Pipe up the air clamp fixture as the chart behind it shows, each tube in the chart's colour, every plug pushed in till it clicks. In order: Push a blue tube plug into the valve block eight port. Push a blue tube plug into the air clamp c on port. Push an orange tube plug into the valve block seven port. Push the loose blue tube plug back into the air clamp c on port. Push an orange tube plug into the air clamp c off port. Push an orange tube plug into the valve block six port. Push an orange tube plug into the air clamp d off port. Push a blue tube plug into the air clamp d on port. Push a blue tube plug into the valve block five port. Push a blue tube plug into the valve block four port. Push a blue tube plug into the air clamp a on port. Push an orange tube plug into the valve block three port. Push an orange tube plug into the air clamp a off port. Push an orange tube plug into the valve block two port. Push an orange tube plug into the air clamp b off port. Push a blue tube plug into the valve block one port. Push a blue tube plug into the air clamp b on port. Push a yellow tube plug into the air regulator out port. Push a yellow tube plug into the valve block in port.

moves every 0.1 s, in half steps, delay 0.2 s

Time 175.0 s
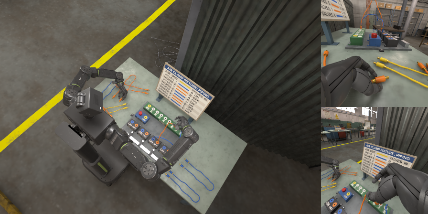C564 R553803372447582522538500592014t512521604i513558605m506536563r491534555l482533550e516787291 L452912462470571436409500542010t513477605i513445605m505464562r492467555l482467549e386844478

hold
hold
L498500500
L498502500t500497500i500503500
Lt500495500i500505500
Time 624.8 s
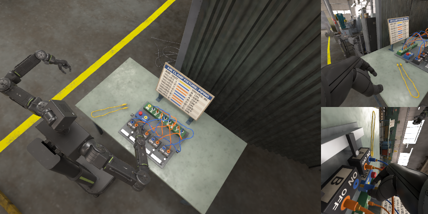C564 R502888386551567554430495572003t512527604i513548605m506538553r491535547l482536543e502822282 L358832473535582454421500439014t513480604i513442605m505463562r492466555l482467550e285803417

R499500499
R499508499
R496516499
R496516499
R497512497
R500508497t504528488r500501500
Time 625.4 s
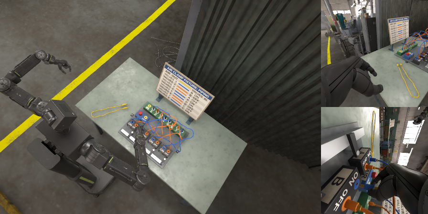C564 R502889386551567554431495572003t512527604i513548605m506538553r491535547l482536543e502823282 L358832473535582454421500439014t513480604i513442605m505463562r492466555l482467550e285803417

R500508497
R499508499
R499508499
hold
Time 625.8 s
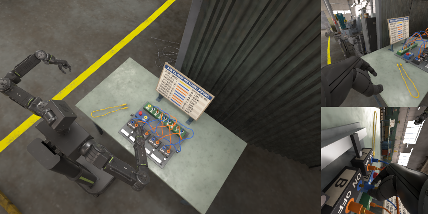C564 R502891386551567554430495572003t512527604i513548605m506538553r491536547l482536543e502825282 L358832473535582454421500439014t513480604i513442605m505463562r492466555l482467550e285803417

hold
hold
hold
hold
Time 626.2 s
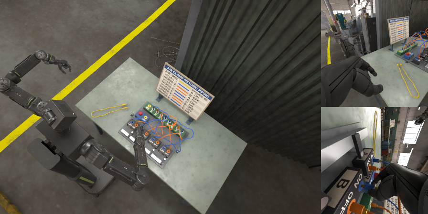C564 R501892386551567554430495572003t512527604i513548605m506538553r491536547l482536543e502826283 L358832473535582454421500439014t513480604i513442605m505463562r492466555l482467550e285803417

R501500499502504504500
R503502497503508508500t506528487
R504506496
R504512496
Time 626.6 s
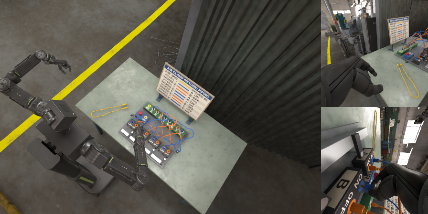C564 R502892386551567554431494572003t511527604i513548605m506538553r491536547l482536543e502826283 L358832473535582454421500439014t513480604i513442605m505463562r492466555l482467550e285803417

R501518496
R501522496
R501522496
R503524497
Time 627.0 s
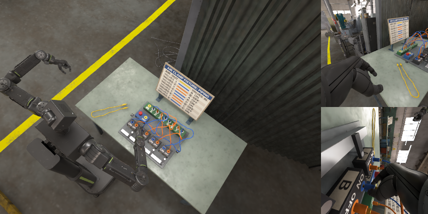C564 R502894386550568554433491574002t511528604i513548605m506538553r491536547l482536543e501828282 L358832473535582454421500439014t513480604i513442605m505463562r492466555l482467550e285803417

R503522497t506527487i506472485
hold
hold
hold
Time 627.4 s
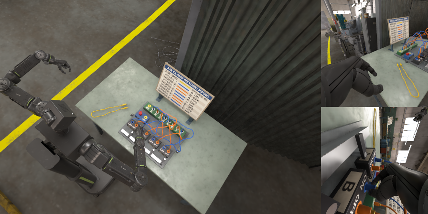C564 R502895386550568554433491574002t509528604i513549605m506538553r491536547l482536543e500830282 L358832473535582454421500439014t513480604i513442605m505463562r492466555l482467550e285803417

hold
R504500498
R503490500
R503490500
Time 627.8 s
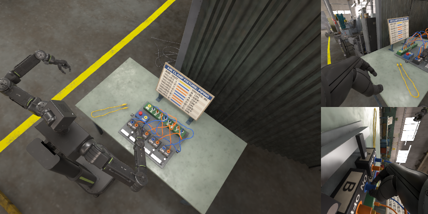C564 R502896386550568554433491574002t509529603i513549605m506538553r491536547l482536543e500830282 L358832472535582454421500439014t513480604i513442605m505463562r492466555l482467550e285803417

hold
hold
hold
hold
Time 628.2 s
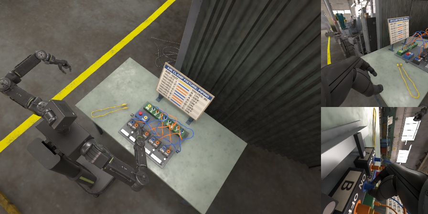C564 R502895386550568553433491574002t512528604i513549605m506538553r491536547l482536543e500829282 L358832473535582454421500439014t513480604i513442605m505463562r492466555l482467550e285803417

hold
Rt502519493i503481492
R498498496t501505499i501495499
R494494492t500499500i499501500
R490488488t499499500
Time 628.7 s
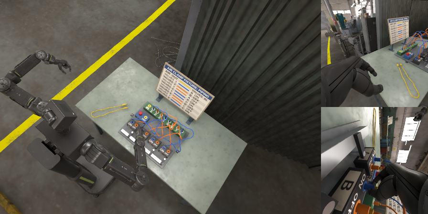C564 R502895386550568553433491574003t512528604i514549605m506538553r491536547l482536543e500828282 L358832473535582454421500439014t513480604i513442605m505463562r492466555l482467550e285803417

R483478481t499498499i499501499
R474466469t499498499i499502499
R452450443t500494500i499507500m500500502r500500501l500499501
R432438418500502500500m500499504r500497503l500498504
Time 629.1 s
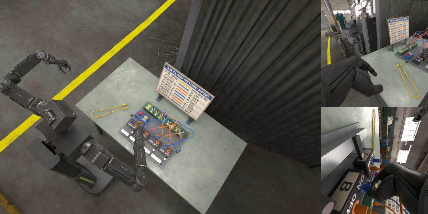C564 R501893385550568553433491574005t512526604i514551606m506538553r491536547l482536543e500827281 L358832473535582454421500439014t513480604i513442605m505463562r492466555l482467550e285803417

R413438397499502501500t501497501i500505500r500498505l500499503
R411446390496504504500i500502500m499499506r500499503l501499504e517340502 Le499500501
R455456405488512519500r500500502l500500503e519336529
R515462423478526532500m500500504r500500502l500500501e506344534 Le500498500
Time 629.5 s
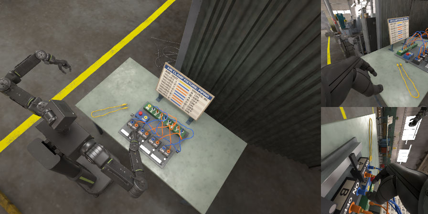C564 R492884373552569551435493576013t512521604i513557605m506537556r492534550l481534545e499814273 L358832473535582454421500439014t513480604i513442605m505463562r492466555l482467550e285803417

R560442443470536543500l500500501e484334531
R573410459467542549500r500500502l500500501
R571376469467544552500r500500502
R566356474471546553500m500500501
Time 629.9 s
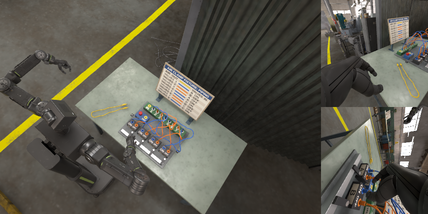C564 R489877359545580539444492582014t513521605i513558605m505536561r492534553l481534548e501787277 L358833473535582454421500439014t513480604i513442605m505463562r492466555l482467550e285803417

R562346476476546554500r500500502
R560342477479548557500l501499501
R560340477484546560500 L500498497
R560340477489546561500e446462484
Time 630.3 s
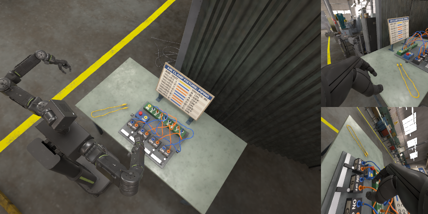C564 R499860355528594517465494594014t513521605i513558605m506536562r492534555l481534549e487764274 L358832473535582454421500439014t513480604i513442605m505463562r492466555l482467550e285803417

R560340477493546562500e460470492
R560340477497546561500e475474503
R560344475501546562500
R560352475506546561500
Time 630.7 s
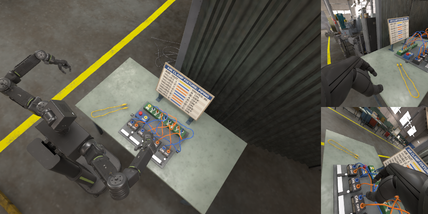C564 R509831350494600503497497600014t513521605i513558605m506536562r492533556l482533550e477756270 L358832473535582454421500439014t513480604i513442605m505463562r492466555l482467550e285803417

R556378476510542556500
R552412478511538549500
R545460479511530538500
R536498482509522528500
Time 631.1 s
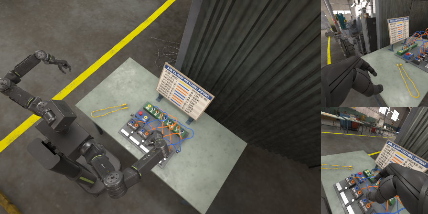C564 R517806346462592511524499597014t513521605i513558605m506536562r492533556l482533550e475753272 L358832473535582454421500439014t513480604i513442605m505463562r492466555l482467550e285803417

R524514487
R513512493503506508500
R504504496500502503500
hold
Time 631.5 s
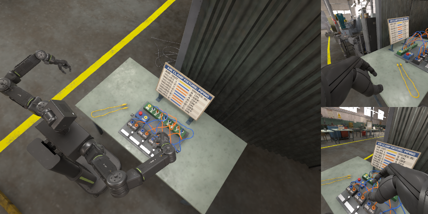C564 R523802344448583522538499593014t513521605i513558605m506536562r492533556l482533550e478755273 L358832473535582454421500439014t513480604i513442605m505463562r492466555l482467550e285803417

hold
hold
hold
hold
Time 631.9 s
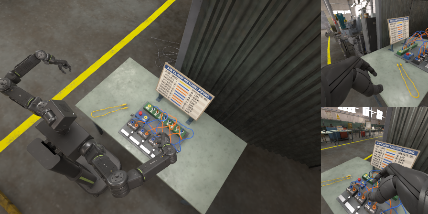C564 R524802344447582522539500592014t513521605i513558605m506536562r492533556l482533550e478755273 L358832473535582454421500439014t513480604i513442605m505463562r492466555l482467550e285803417

hold
R499500499
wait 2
B503498500
B513493500
B526485500
R511506503 B538479501
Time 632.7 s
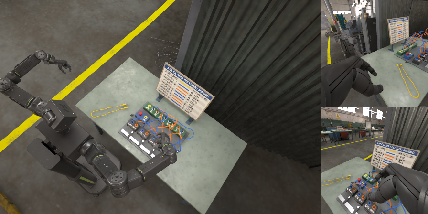C564 R524802344447582522539500592014t513521605i513558605m506536562r492533556l482533550e479755273 L358832473535582454421500439014t513480604i513442605m505463562r492466555l482467550e285803417

B546474501
B549472501
B548472500
B543476500
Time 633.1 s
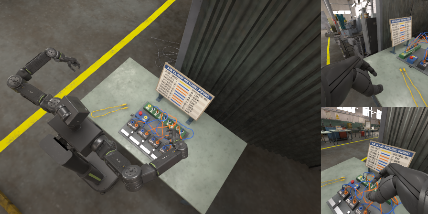C564 R543802352447582522539500592014t513521605i513558605m506536562r492533556l482533550e495755280 L377832481535582454421500439014t513480604i513442605m505463562r492466555l482467550e301803424

B533482500
B520489501
hold
hold
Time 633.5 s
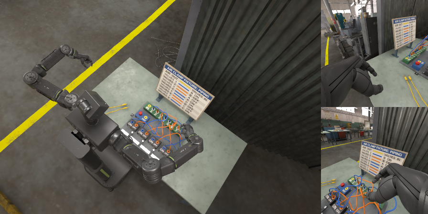C564 R562803360447582522538500592014t513521605i513558605m506536562r492533556l482533550e513755288 L396832488535582454421499439014t513480604i513442605m505463562r492466555l482467550e320803431

hold
hold
hold
hold
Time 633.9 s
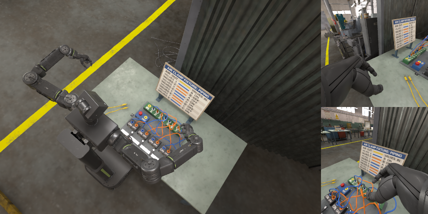C564 R560802359448582522538499592014t513521605i513558605m506536562r492533556l482533550e515755289 L394832487535582455421500439014t513480604i513442605m505463562r492466555l482467550e322803431

hold
hold
hold
L514504486507510504500
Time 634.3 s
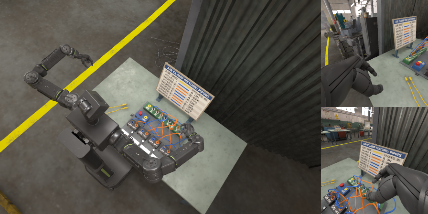C564 R562803360447582522538500592014t513521605i513558605m506536562r492533556l482533550e516755289 L396832488535582454421500439014t513480604i513442605m505463562r492466555l482467550e322803432

L536512474516522510500
L561522456526538516500
L578534442536550521500
L585548435543556519500
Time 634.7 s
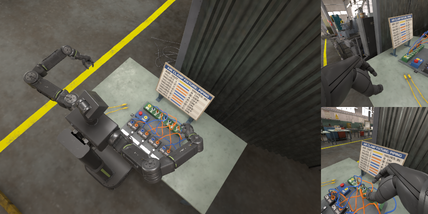C564 R561802360447582522538500592014t513521605i513558605m506536562r492533556l482533550e516755289 L398834486529585456417500445014t513480604i513442605m505463562r492466555l482467550e322802433

L584560433547560517500
L577572435550562512500
L572578436551562508500
L570584439550562503500
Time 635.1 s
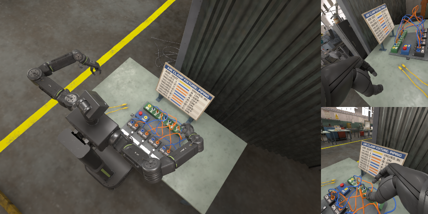C564 R561802360447582522538500592014t513521605i513558605m506536562r492533556l482533550e516755289 L411842476507596473404500474014t513480604i513442605m505463562r492466555l482467550e326802438

L567588439551562499500
L565588441551562493500
L564590439551562491500
L563590441549562486500
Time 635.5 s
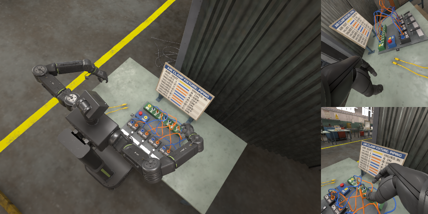C564 R561802360447582522538500592014t513521605i513558605m506536562r492533556l482533550e516755289 L423857468500600500400500509014t513480604i513442605m505463562r492466555l482467550e331803445

L563590441548562482500
L561592442545562477500
L561592442543562472500
L560594444542562468500e556548537
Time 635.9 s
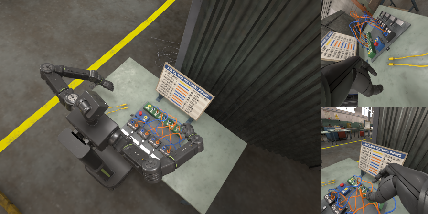C564 R561802360447582522538500592014t513521605i513558605m506536562r492533556l482533550e516755289 L433870460509597524408499539014t513480604i513442605m505463562r492466555l482467550e337807452

L557592444539562465500e563550536
L558590442535564461500e570554534
L560586444532562461500e576554534
L558574448526556461500
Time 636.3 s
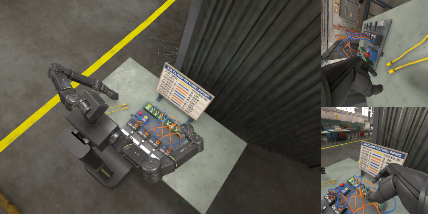C564 R561802360447582522538500592014t513521605i513558605m506536562r492533556l482533550e516755289 L445887451540583538431500572014t513480604i513442605m505463562r492466555l482467550e346815459

L553560454522548466500
L543542464515538473500
L532530473509528479500
L518516481
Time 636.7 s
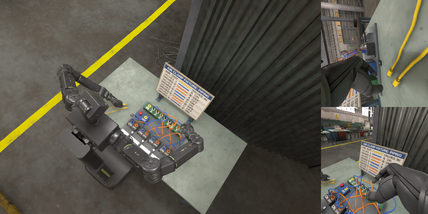C564 R561802360447582522538500592014t513521605i513558605m506536562r492533556l482533550e516755289 L456898442568566532457500590014t513480604i513442605m505463562r492466555l482467550e359823464

L507508490503508494500
hold
hold
hold
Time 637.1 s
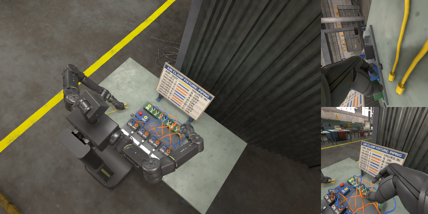C564 R561802360447582522538500592014t513521605i513558605m506536562r492533556l482533550e516755289 L460901439575560527466500594014t513480604i513442605m505463562r492466555l482467550e366825466

hold
hold
hold
L500500500
hold
hold
L499500499
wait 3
L499508499500502500500
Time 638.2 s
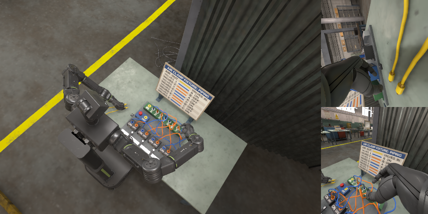C564 R561802360447582522538500592014t513521605i513558605m506536562r492533556l482533550e516755289 L460901439575560527466500594014t513480604i513442605m505463562r492466555l482467550e367825466

L499518501499506499500
L499534501499508499500
L497542503500508500500
L497542500
L497534500
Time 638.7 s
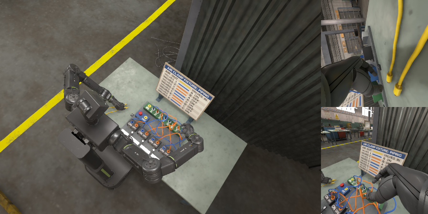C564 R561802360447582522538500592014t513521605i513558605m506536562r492533556l482533550e516755289 L460903439576560526468500595014t513480604i513442605m505463562r492466555l482467550e369825467

L497522500
hold
hold
L499500499
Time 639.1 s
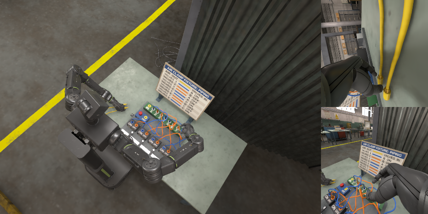C564 R561802360447582522538500592014t513521605i513558605m506536562r492533556l482533550e516755289 L460910439576560524470500596014t513480604i513442605m505463562r492466555l482467550e373828467

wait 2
L499502499
L497506500499502499500t500497500i500503500
L497506500t500495500i500505500
L497504500
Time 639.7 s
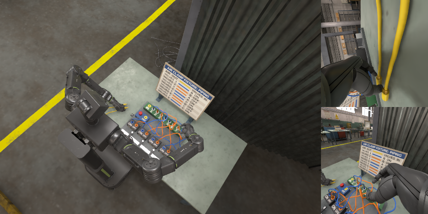C564 R561802360447582522538500592014t513521605i513558605m506536562r492533556l482533550e516755289 L460911439576560524470500595014t513480604i513442605m505463562r492466555l482467550e373828467

Lt500496500i500505500
Lt500496500i500505500
Lt499496500i500505500
Lt499500500i500502500
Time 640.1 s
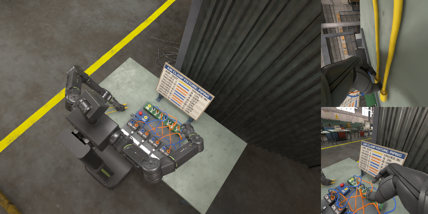C564 R561802360447582522538500592014t513521605i513558605m506536562r492533556l482533550e516755289 L460912439577560523471501596007t513475604i513447606m505463562r492466555l482467550e374828467

Lt501490497i502511496m500500499r500500499l500500499
Lt503479492i504521491m500500497r500500497l500500498
Lt504473487i505526486
Li505525487m500500497l500500498
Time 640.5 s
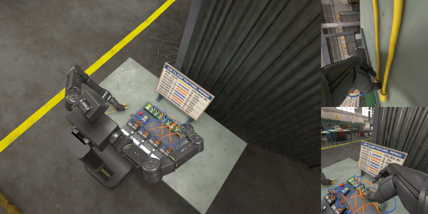C564 R561802360447582522538500592014t513521605i513558605m506536562r492533556l482533550e516755289 L460912439577560523471501596004t512473605i513450606m505463562r492466555l482467550e374828467

Lt503473488i505526487m500500497r500500498l501500498
Lt504474488r500500498
L497496500t503481493i503519492m500500497r500500498l500500498
L497492500t503488496i502512495r500500498l500500498
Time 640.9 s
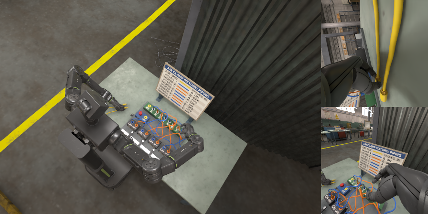C564 R561802360447582522538500592014t513521605i513558605m506536562r492533556l482533550e516755289 L460912439577560523471501596002t512472604i513451605m505463559r492466552l482467547e374828467

Lm500500498r500500498
Li500513495m500500498r500499498l500499498
hold
hold
